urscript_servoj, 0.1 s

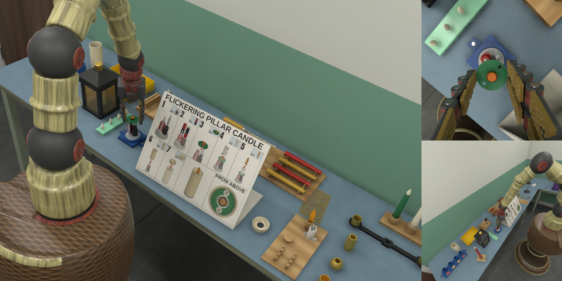R joints -6 14 36 104 13 16 145, 542 73 121, 16 8 -98, 47 -88 0, 44. Torso joints 242. Base. Camera -626 -565 1183, 73 21 -66, 35 -93 9
servoj([-0.1056, 0.2469, 0.6304, 1.8219, 0.2328, 0.2814, 2.5373])
rq_move(169)
set_torso([0.242])
set_base([0.000, 0.000, 0.0000])

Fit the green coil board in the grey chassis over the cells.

servoj([-0.1135, 0.2669, 0.6255, 1.8025, 0.2287, 0.2837, 2.5505])
rq_move(176)
set_base([0.000, 0.000, -0.0001])
